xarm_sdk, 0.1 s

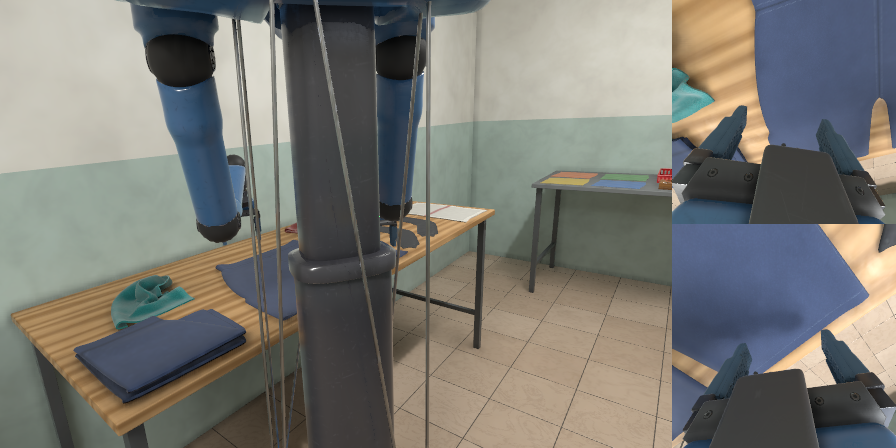R 509 -341 63, 0 0 -100, 0 -100 0, 94. L 512 125 152, 0 0 -100, 0 -100 0, 94. Base. Camera -744 198 505, 92 -28 -26, -31 -95 -5
right.set_servo_cartesian([508.7, -340.9, 62.8, 179.9, 0.0, 0.0])
right.set_gripper_position(850)
left.set_servo_cartesian([511.6, 124.7, 151.5, 179.9, 0.0, 0.0])
left.set_gripper_position(850)
base.move(0.0, 0.0, 0.0)

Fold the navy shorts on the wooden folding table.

right.set_servo_cartesian([505.4, -335.7, 62.4, 179.9, 0.0, 0.5])
left.set_servo_cartesian([516.2, 123.6, 150.2, 179.9, 0.0, 1.0])
base.move(0.4, -0.6, 0.0)
